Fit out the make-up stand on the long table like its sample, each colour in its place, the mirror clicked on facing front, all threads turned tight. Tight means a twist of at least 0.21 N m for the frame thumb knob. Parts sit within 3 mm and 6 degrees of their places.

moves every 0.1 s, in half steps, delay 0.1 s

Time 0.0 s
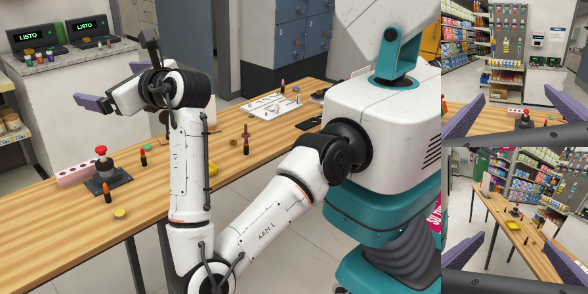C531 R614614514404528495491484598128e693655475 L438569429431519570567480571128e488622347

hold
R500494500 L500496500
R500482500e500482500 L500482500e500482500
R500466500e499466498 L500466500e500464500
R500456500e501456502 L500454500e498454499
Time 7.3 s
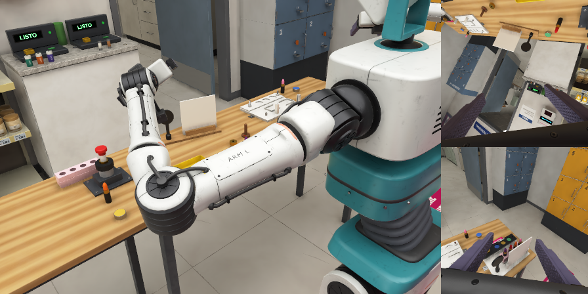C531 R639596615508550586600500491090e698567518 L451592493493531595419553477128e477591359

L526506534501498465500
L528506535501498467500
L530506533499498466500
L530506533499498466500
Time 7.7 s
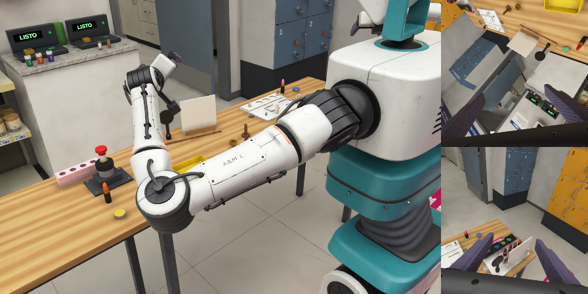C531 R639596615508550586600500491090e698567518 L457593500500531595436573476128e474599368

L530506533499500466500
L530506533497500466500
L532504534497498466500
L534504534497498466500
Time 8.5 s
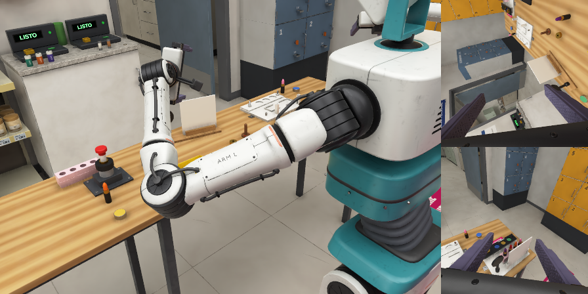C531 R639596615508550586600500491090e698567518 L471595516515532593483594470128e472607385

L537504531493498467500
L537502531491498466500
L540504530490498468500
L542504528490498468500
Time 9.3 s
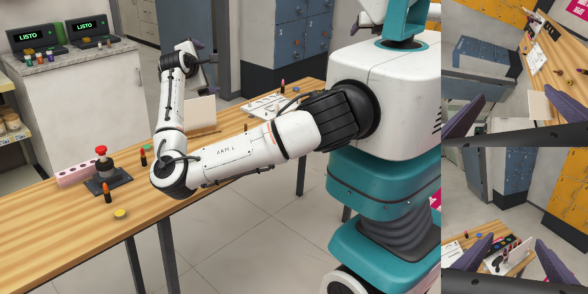C531 R639596615508550586600500491090e698567518 L489597529528535589532584456128e473610402

L543504524486496469500
L545506525486496469500
L545506525485496471500
L544506522483494470500
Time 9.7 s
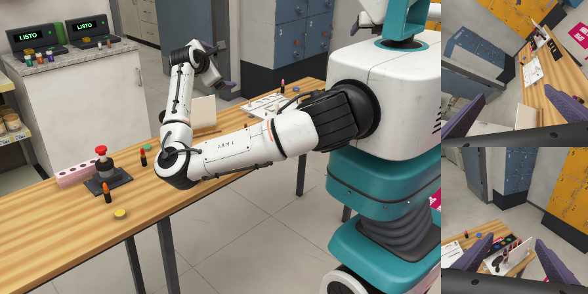C531 R639596615508550586600500491090e698567518 L498598534534537586550571450128e475610410

L544506522483494470500
L544508522483494472500
L546508521481494472500
L547508519480492474500
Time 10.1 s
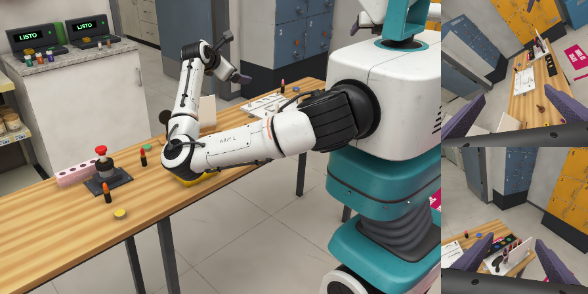C531 R639596615508550586600500491090e698567518 L509600540540541582568547444128e477610418

L545510519480492474500
L543512516478492473500
L543510516478490475500
L541510516478488475500
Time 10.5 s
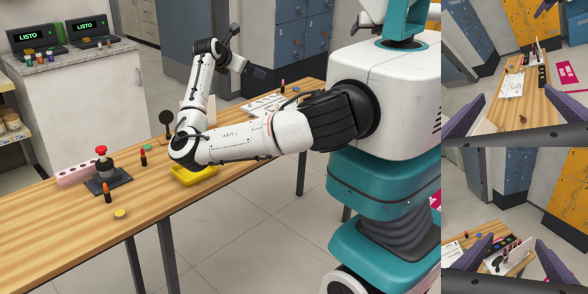C531 R639596615508550586600500491090e698567518 L519602544543546578579522443128e480609426

L542512514479490478500e511492528
L530510510484492483500
L517506507489494489500
L510504503
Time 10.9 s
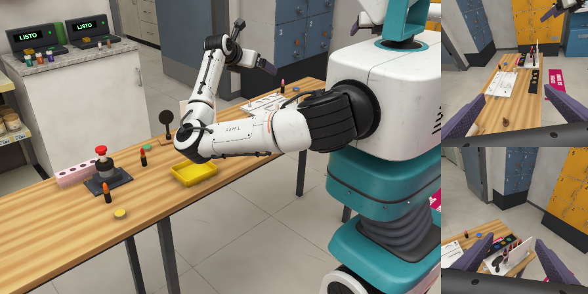C531 R639596615508550586600500491090e698568518 L527605547545550574585502447128e482608432

hold
hold
hold
B501500503
B505500510
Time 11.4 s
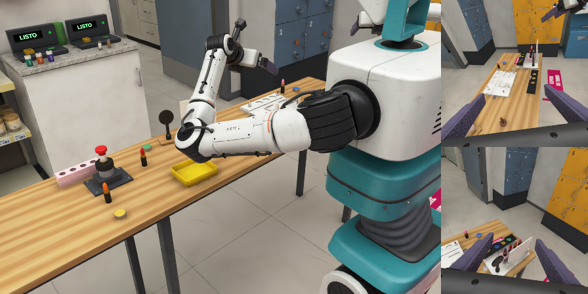C531 R639596615508550586600500491090e698568518 L528605547545550574585500448128e483608433

B510500521
R496502501 L496502501 B516500532
B521501542
R496500501 B525501551
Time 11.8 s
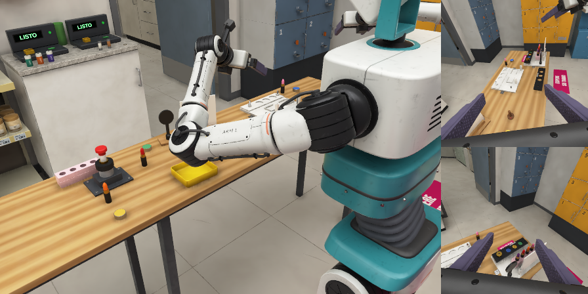C531 R620596622501550587600501498090e689568527 L515605545539550577589501454128e480608429

L496500499 B529502559
R498500501 B532502565
L498502499 B534502570
R498500499 B536502574
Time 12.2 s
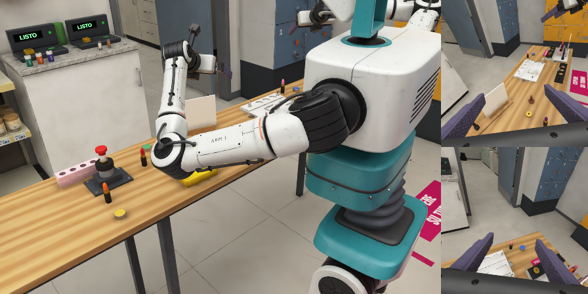C531 R573596632485550585598500517090e660567551 L484605536524550583596500472128e472608417

L501500498500498500500 B537503576
B537503576
B536503575
B534502572
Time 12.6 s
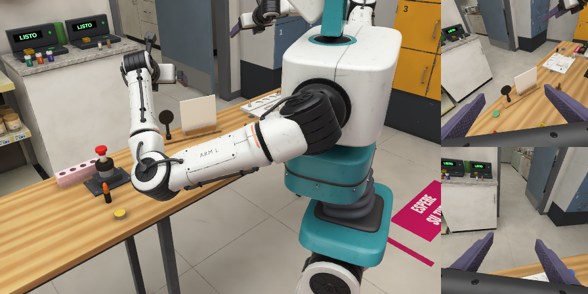C531 R512596632466550579592500540090e616566574 L448605518503550586600500496128e465608399

B532502567
B530502561
B526502553
B522501545
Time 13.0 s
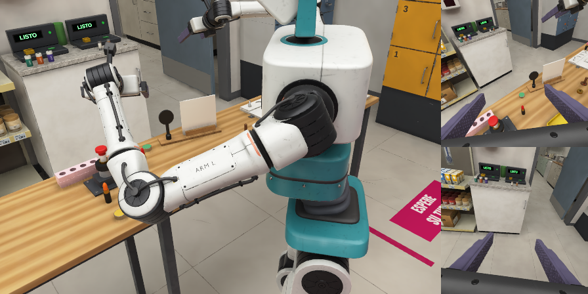C531 R462596620450550571582500557090e574566584 L422605495486550585599500516128e463608382

R504498501 L501498502 B517500535
R504500501500500500500 B512500525
R504500501 L503500503500502500500 B506500514
R504498501 L503498503 B502500506
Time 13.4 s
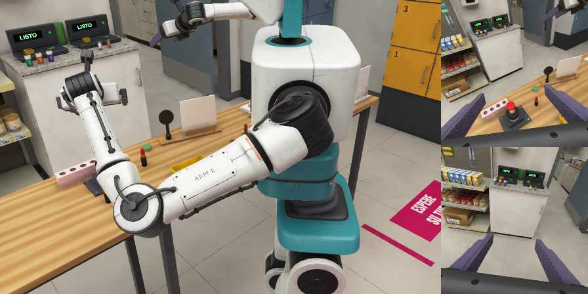C531 R439596611444550566576500565090e550566586 L411605483478550584597500526128e463608373

B500500508
B500500518
L499502496 B500500530
R497500497 B500500540
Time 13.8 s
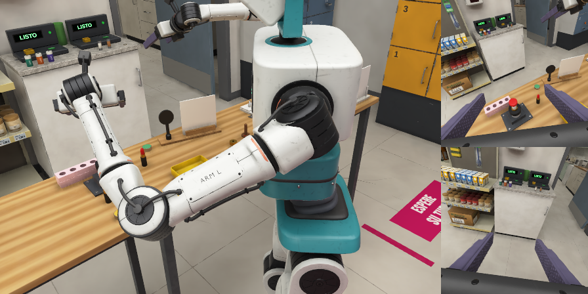C531 R432596606441550563573500568090e545567586 L410605478475550583596500529128e465608370

L499500498 B500500550
R499500498 B500500558
L499500498 B500500564
B500500569
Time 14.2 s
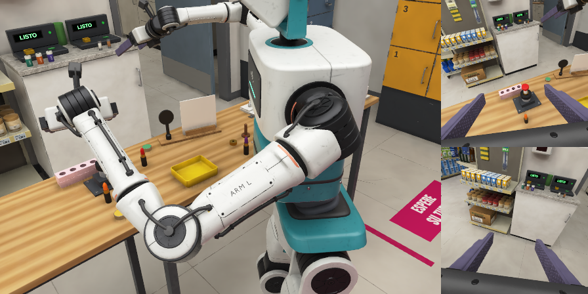C531 R408596584431550553561500579090e524566584 L407605454462550578590500544128e478608358

B500500573
B500500576
L500500500500498500500 B500500576
B500500575
